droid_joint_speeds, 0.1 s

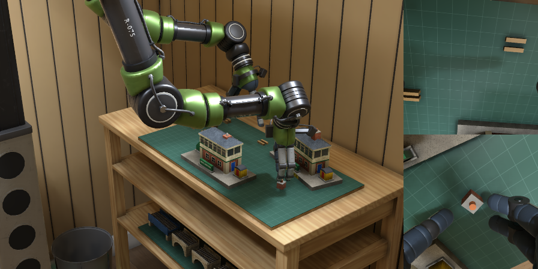R joints 14 9 78 37 -78 99, 534 -276 57, -2 -3 -100, -49 -87 4, 33, tips 0 -26 146, 12 24 147, -12 24 146. L joints -14 36 42 41 -72 93, 643 8 92, 0 0 -100, 0 -100 0, 126, tips 0 74 145, 12 -73 146, -12 -73 147. Torso joints 825. Base. Camera -471 -1318 862, 53 73 -44, 81 -59 -1

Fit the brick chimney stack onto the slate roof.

[-0.01, 0.04, -0.25, 0.03, 0.18, -0.13, 0.74, 0.000, 0.000, 0.000, 0.000, 0.000, 0.000, 0.000, 0.000, 0.000, 0.00, 0.00, 0.00, 0.00, 0.00, 0.00, 0.00, 0.000, 0.000, 0.000, 0.000, 0.000, 0.000, 0.000, 0.000, 0.000, 0.000, 0.000, 0.000, 0.00]
